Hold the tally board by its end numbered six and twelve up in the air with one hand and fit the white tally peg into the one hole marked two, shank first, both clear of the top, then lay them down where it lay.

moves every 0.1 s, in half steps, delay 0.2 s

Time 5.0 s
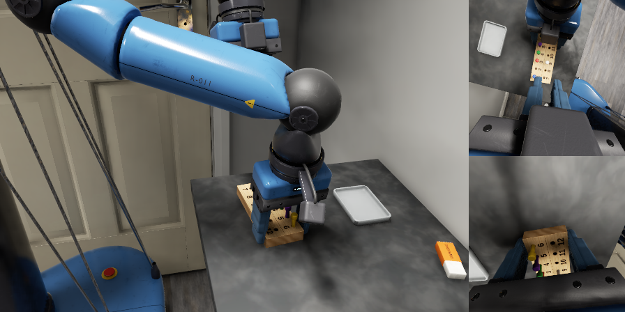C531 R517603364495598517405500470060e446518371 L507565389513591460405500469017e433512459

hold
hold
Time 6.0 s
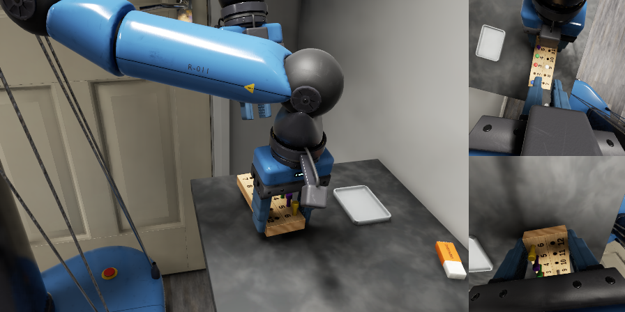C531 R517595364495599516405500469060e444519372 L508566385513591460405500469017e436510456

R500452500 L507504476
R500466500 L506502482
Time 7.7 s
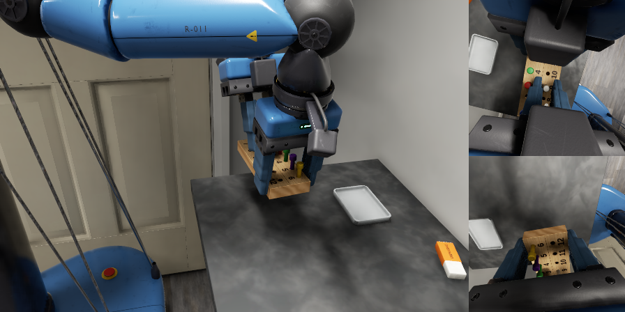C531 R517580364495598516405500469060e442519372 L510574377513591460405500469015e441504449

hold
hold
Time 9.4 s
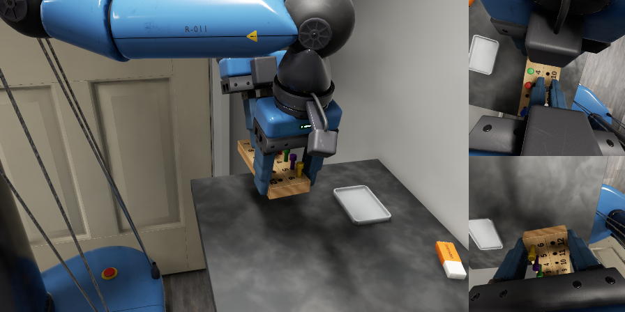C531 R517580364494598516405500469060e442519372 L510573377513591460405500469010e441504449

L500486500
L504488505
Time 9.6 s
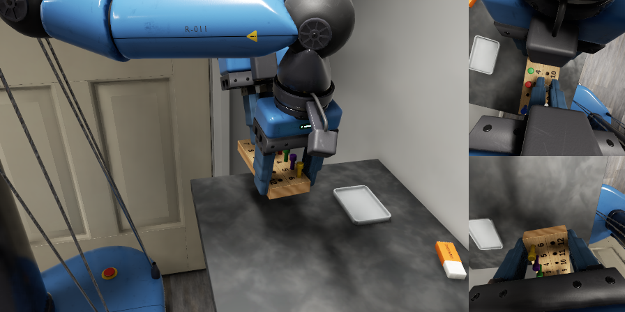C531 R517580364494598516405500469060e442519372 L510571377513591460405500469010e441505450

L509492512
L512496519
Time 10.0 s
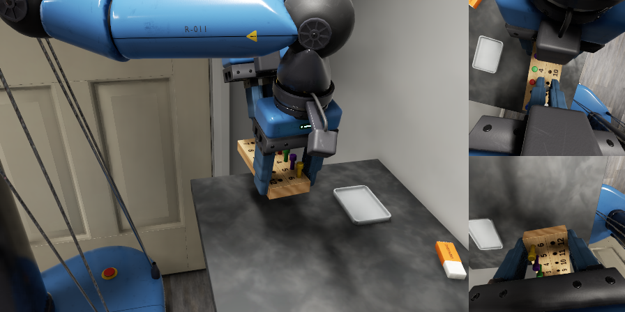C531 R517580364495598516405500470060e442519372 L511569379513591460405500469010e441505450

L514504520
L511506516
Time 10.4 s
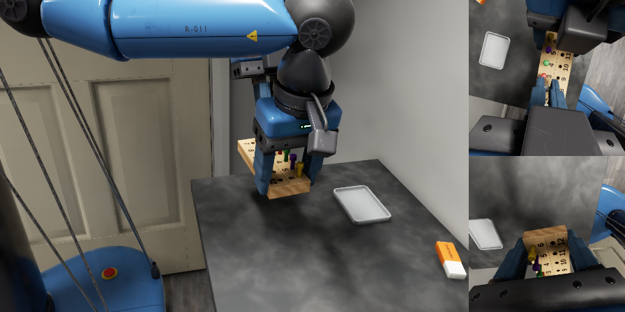C531 R517580364495598516405500469060e442519372 L514570383513591460405500469010e442505452

hold
hold
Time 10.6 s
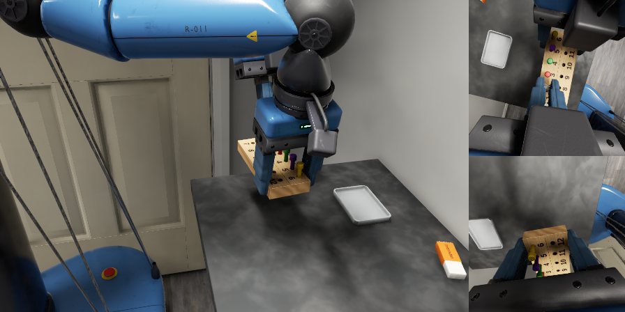C531 R517580364494598516405500469060e442519372 L515570384513591460405500469010e442505453

L498502499
L498504499
L498504499
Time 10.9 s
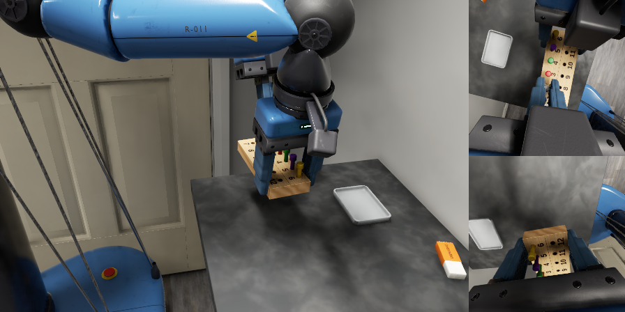C531 R517580364494598516405500470060e442519372 L515570384513591460405500469010e442505453

L500504500
L500504500
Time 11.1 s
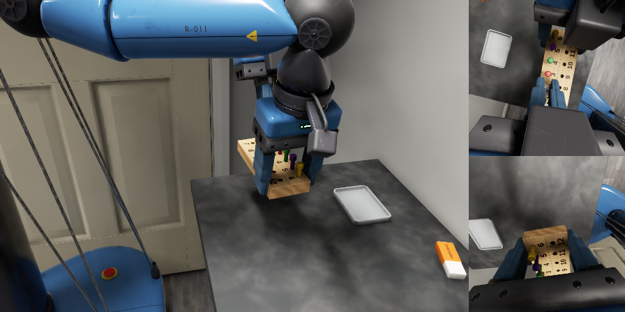C531 R517580364495598516405500469060e442519372 L515571384513591460405500469010e442505453

L500504500
L500506500
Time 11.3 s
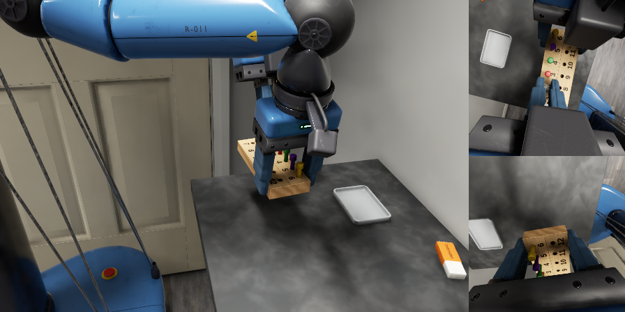C531 R517580364494599516405500469060e442519372 L515571384513591460405500469010e442505453

L500508500
L498508499
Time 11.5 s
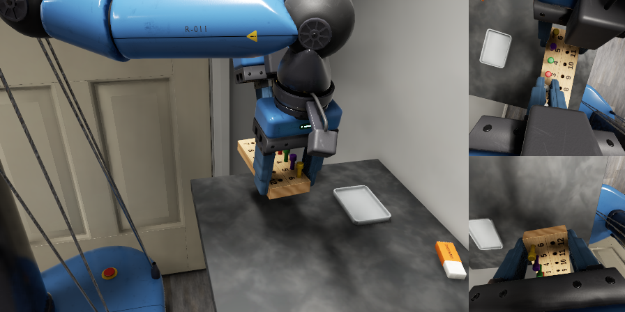C531 R517580364494598516405500469060e442519372 L515572384513591460405500469010e443505453

L500506500
L499506502
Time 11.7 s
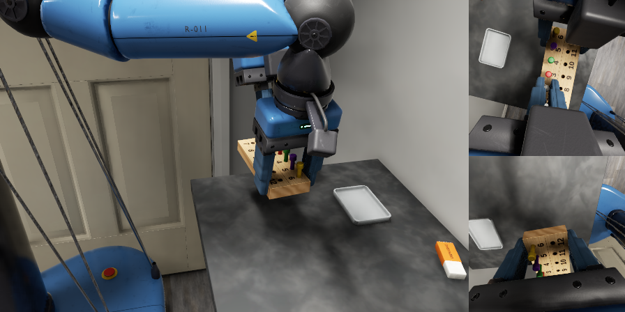C531 R517580364495598516405500470060e442519372 L515573384513591460405500469010e443505453

hold
hold
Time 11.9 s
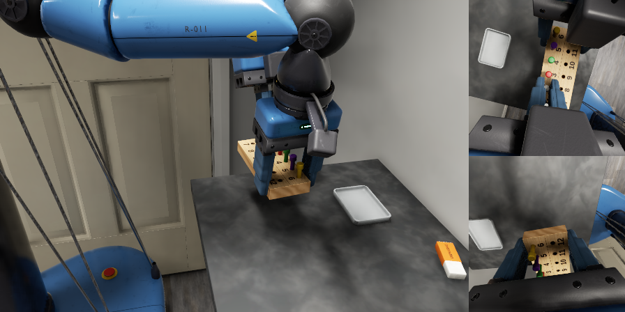C531 R517580364495599516405500469060e442519372 L515574384513591460405500469010e443505452

L498500499
hold
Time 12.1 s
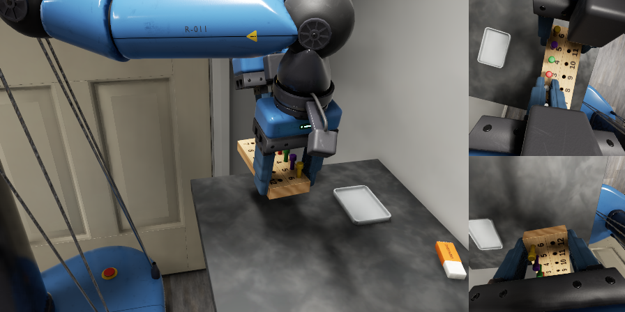C531 R517580364494598516405500469060e442519372 L515574384513591460405500469010e443505453

hold
L500500500500500500510
L500500500500500500507
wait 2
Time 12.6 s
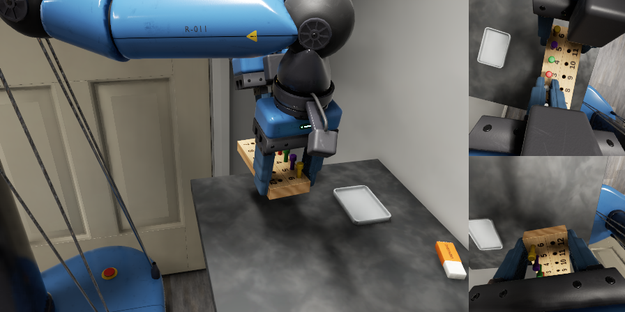C531 R517580364494599516405500469060e442519372 L515574384513591460405500469010e443505452

hold
hold
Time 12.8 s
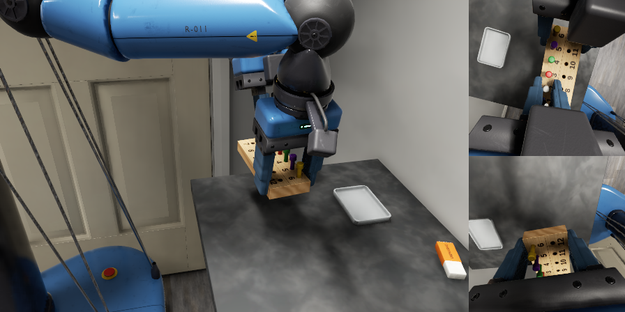C531 R517580364495598516405500469060e442519372 L515574384513591460405500469017e443505452

R500518500 L499486502
R500540500 L497472505
R499556502 L495462513
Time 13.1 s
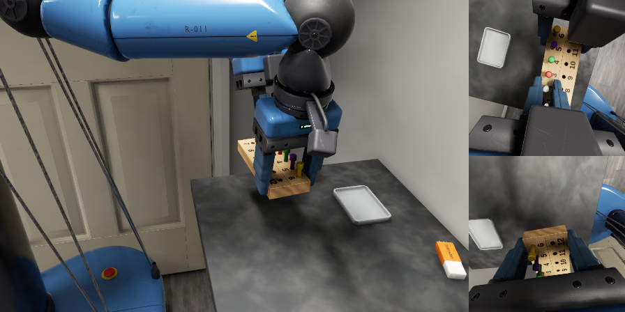C531 R517580364495598516405500470060e442519372 L515574384513591460405500469017e443505452

R499564502 L493460524
R499562502 L490464533
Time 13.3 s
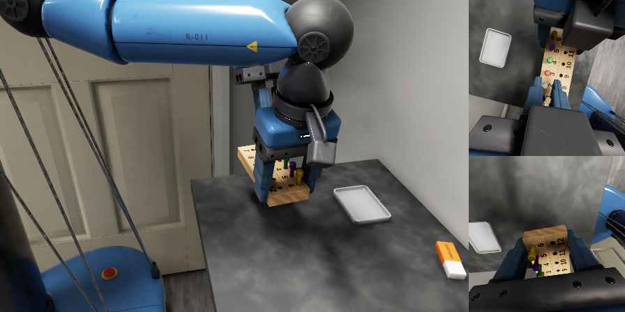C531 R517585364494598517405500470060e442519372 L515571385513591460405500469017e442505453

R498554499 L487474539
R498538499 L488482540
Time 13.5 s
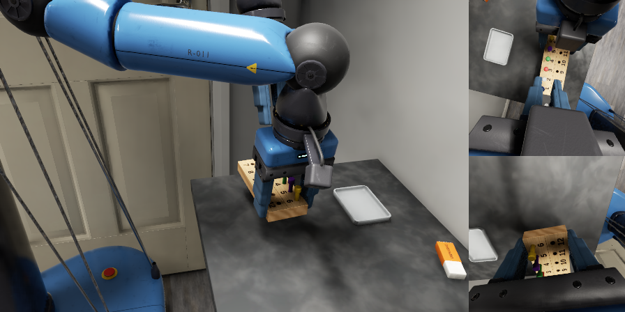C531 R517590364494598517405499470060e444519372 L514568386513591460405500469017e440507455

R500522500 L488488537
R500512500 L489494531
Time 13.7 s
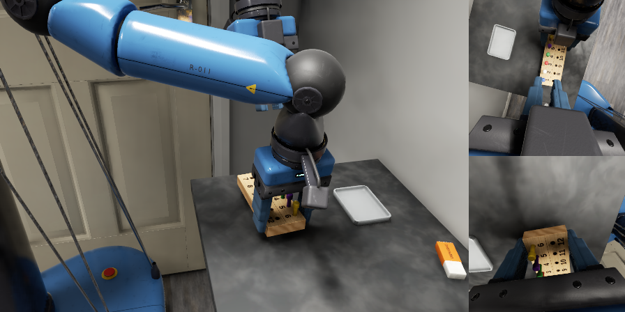C531 R517599364494598517405499469060e445518372 L513563391513591460405500469017e437510458

R499508502500500500515 L492498521
L497498510
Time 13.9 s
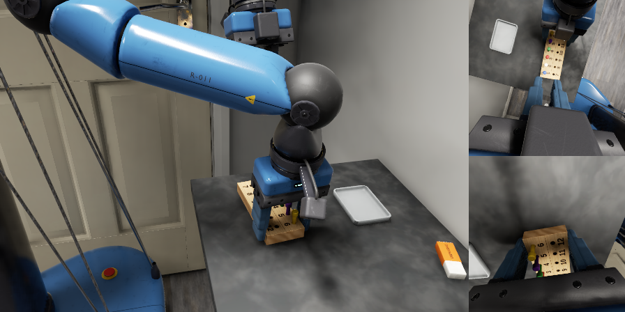C531 R517601364494598517405500470060e446518371 L511562396513591460405500469017e435511461

hold
R498500499
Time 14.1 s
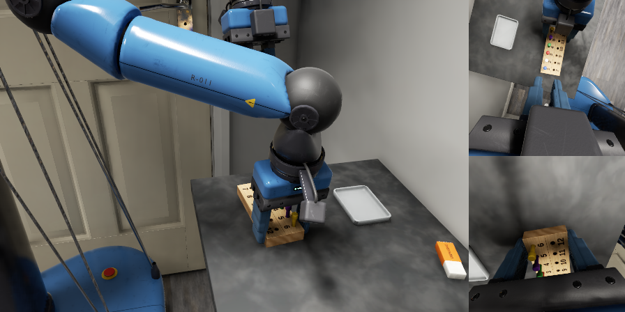C531 R517603364495598516405500470060e446518371 L510562398513591460405500469017e434512462

L500500500
hold
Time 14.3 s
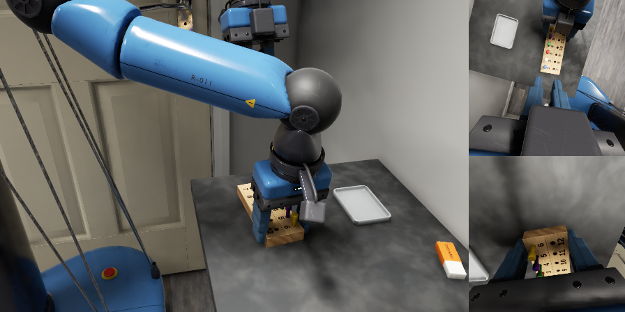C531 R517603364495598516405500470062e446518371 L510562399513591460405500469017e434512462

hold
hold
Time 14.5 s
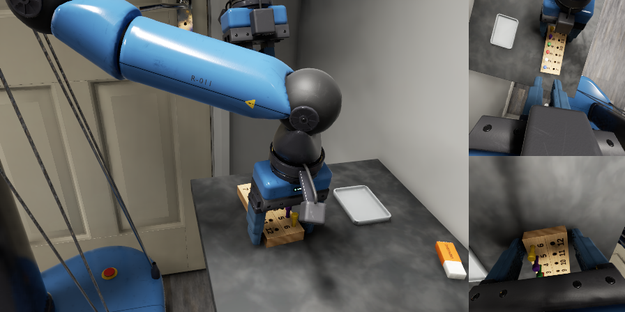C531 R517603364495598517405500470075e446518371 L510562399513591460405500469017e434512462

R502470492
R506440482
R509428473
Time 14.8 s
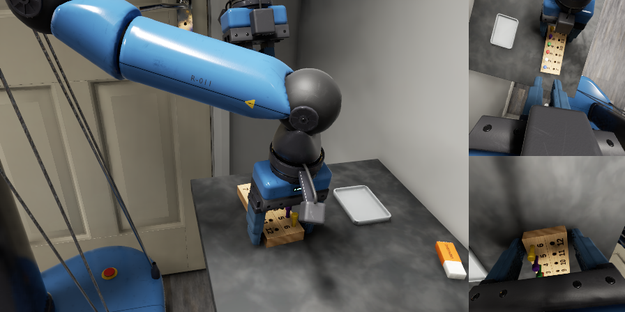C531 R517602364494598517405500470075e446518371 L510562399513591460405500469017e434512462

R511430465
R512442463
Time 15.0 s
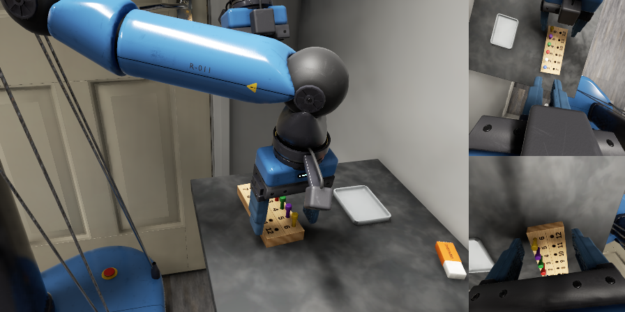C531 R517594362495598517405500470075e445518371 L510562399513591460405500469017e434512462

R511460469
R506480482
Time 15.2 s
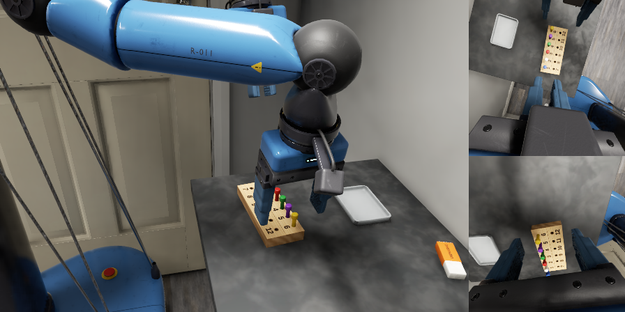C531 R519587358495598516405500470075e445518370 L510562399513591460405500469017e434512462

R501494494
hold
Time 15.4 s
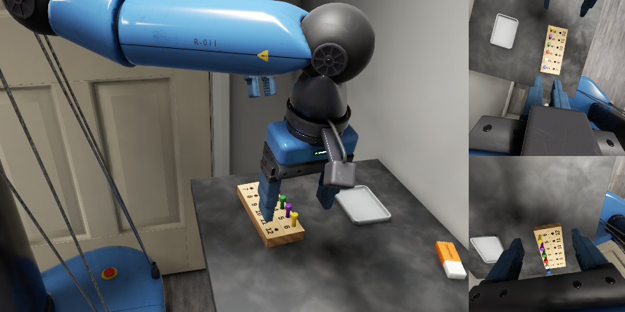C531 R520584355495598517405500470075e447518369 L510562399513591460405500469017e434512462

hold
hold
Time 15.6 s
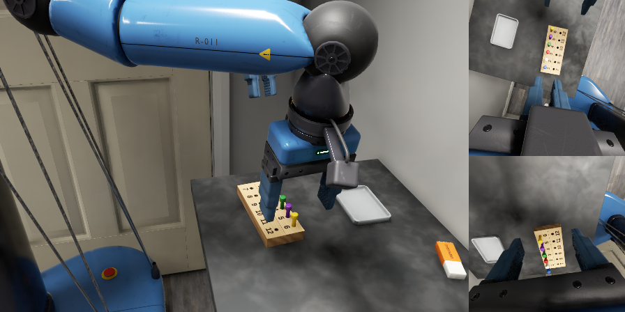C531 R520583354494598517405500470075e447517369 L510562398513591460405500469017e434512462

hold
hold
